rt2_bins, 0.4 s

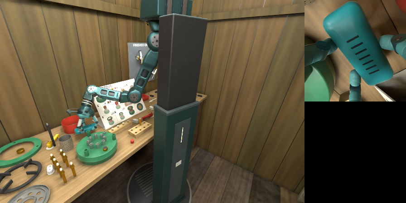R 250 410 841, 1 10 -99, 64 -76 -7, 61, tips 0 -36 152, 39 22 153, -31 18 152. Base. Camera -583 489 1352, 75 -53 -40, -57 -82 1

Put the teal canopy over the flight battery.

0 130 108 183 147 131 124 175 128 128 128 128 128 128 128 128 128 128 128 128
